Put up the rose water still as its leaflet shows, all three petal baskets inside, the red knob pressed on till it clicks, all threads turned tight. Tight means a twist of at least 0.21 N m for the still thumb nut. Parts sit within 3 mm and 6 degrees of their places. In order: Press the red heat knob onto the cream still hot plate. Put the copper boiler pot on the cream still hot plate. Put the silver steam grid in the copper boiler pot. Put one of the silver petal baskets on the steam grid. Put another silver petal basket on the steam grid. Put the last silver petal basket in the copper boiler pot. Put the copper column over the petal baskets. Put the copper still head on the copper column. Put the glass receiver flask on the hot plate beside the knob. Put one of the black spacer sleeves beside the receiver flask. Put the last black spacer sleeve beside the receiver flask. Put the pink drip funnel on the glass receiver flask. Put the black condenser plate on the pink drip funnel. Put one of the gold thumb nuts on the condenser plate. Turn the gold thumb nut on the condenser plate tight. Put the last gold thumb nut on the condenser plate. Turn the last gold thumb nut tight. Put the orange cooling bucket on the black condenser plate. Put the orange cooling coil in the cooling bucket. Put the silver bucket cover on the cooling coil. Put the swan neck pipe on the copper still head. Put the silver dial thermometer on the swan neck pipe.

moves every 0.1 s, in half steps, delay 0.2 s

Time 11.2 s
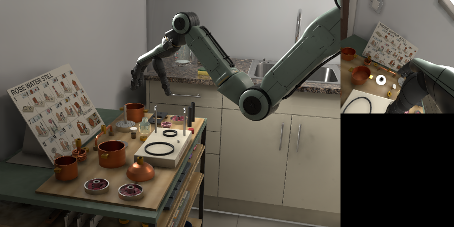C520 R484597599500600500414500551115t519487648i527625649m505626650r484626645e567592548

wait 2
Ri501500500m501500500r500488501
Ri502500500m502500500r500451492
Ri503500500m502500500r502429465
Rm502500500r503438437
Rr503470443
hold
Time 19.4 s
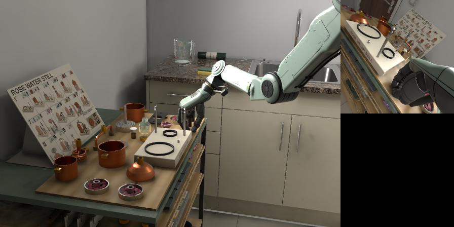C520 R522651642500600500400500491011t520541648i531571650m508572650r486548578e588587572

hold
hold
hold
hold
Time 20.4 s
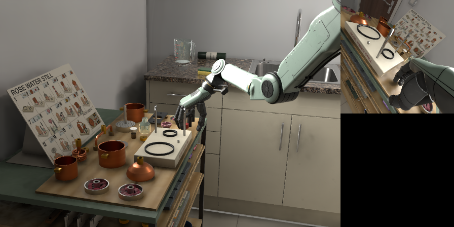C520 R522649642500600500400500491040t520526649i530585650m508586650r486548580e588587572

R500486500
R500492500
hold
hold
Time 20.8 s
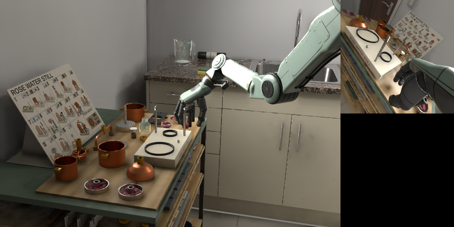C520 R522644642500600500400500491040t520526649i530585650m508586650r486548580e588588572

hold
R500490500e500492500
R500476500e500478500
R500462500e500466500
R500452500e500460500
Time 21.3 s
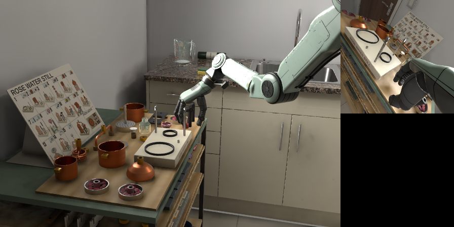C520 R522643642500600500400500491040t520526649i530585650m508586650r486548580e588587572

R500452500e500460500
R500458500e500462500
R500464500e500462500
R500462500e500460500
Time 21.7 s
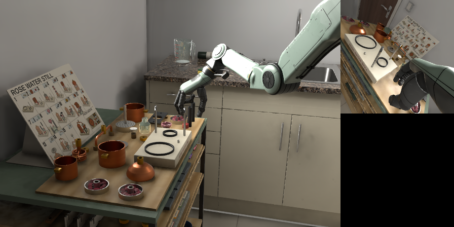C520 R522633642500600500400500491040t520526649i530585650m508586650r486548580e588579572

R500460500e500460500
R500462500e500462500
R500464500e500462500
R500472500e502462499
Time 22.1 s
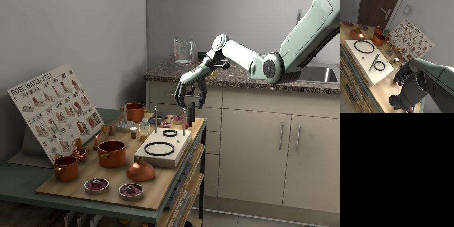C520 R522625642500600500400500491040t520526649i530585650m508586650r486548580e588570572

R500486500e502472499
hold
hold
hold
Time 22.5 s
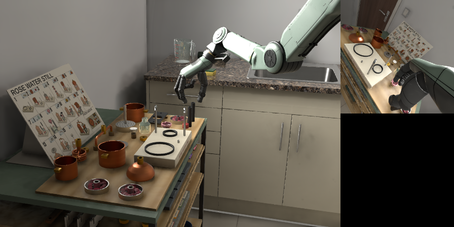C520 R522619642500600500400500491040t520526649i530585650m508586650r486548580e588562572

hold
hold
B500500497
B500500492
B500500484
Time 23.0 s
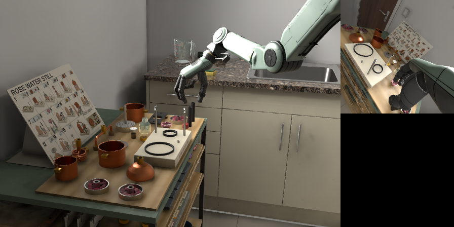C520 R522619642500600500400500491040t520526649i530585650m508586650r486548580e588563572

B500500477
B500500471
B500500465
R503498500 B500500459
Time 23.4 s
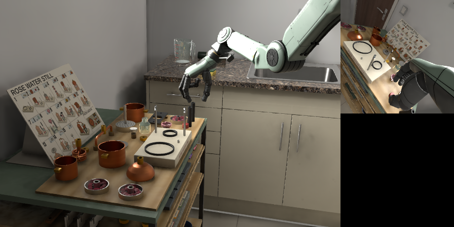C520 R527619646500600500400500495040t520526649i530585650m508586650r486548580e591563574

B500500453
R501500501 B500500449
B500500445
B500500440
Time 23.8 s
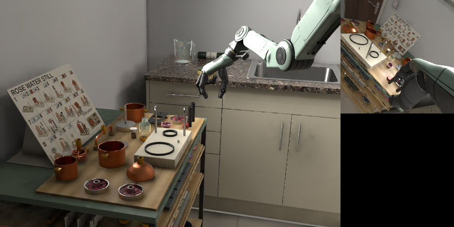C520 R545619657500600500400500506040t520526649i530585650m508586650r486548580e601563578

B500500437
R501498498500502500500 B500500435
B500500434
B500500433
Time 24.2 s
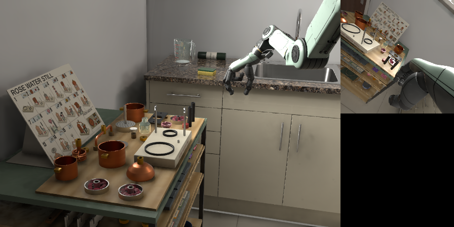C520 R577619672500600500403500526040t520526649i530585650m508586650r486548580e615562583

R500500500 B500500433
B500500433
B500500434
B500500436
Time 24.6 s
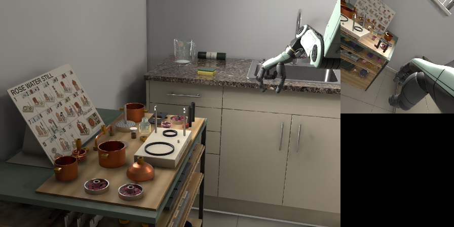C520 R609619679500600500410500543040t520526649i530585650m508586650r486548580e632563585

B500500439
B500500442
B500500445
B500500451
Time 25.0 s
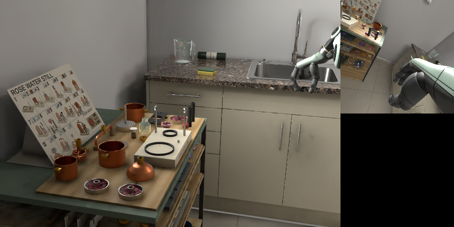C520 R645619680500600500420500561040t520526649i530585650m508586650r486548580e649563583

B500500456
R498500500 B500500461
B500500467
B500500473
